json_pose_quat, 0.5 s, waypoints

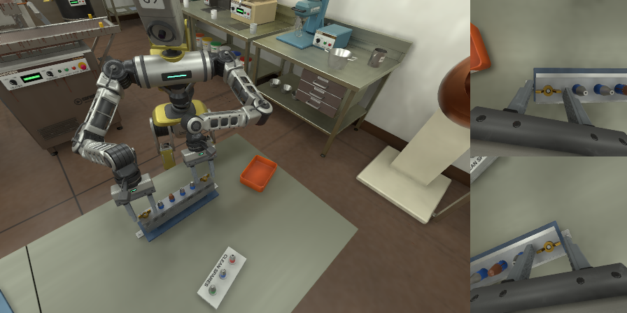R 564 -200 98, 33 6 -94, 19 -98 0, 52. L 477 16 99, 34 6 -94, 17 -98 0, 53. Base. Camera 975 -59 741, -64 24 -73, 32 95 4
{"right": {"position": [0.564, -0.200, 0.098], "rotation": [0.016, -0.980, -0.096, -0.172], "gripper": 0.052}, "left": {"position": [0.477, 0.016, 0.099], "rotation": [0.015, -0.981, -0.086, -0.175], "gripper": 0.053}, "base": [0.000, 0.000, 0.000]}

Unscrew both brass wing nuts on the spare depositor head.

{"right": {"position": [0.564, -0.200, 0.099], "rotation": [0.017, -0.980, -0.100, -0.172], "gripper": 0.032}, "left": {"rotation": [0.018, -0.981, -0.090, -0.172], "gripper": 0.032}}
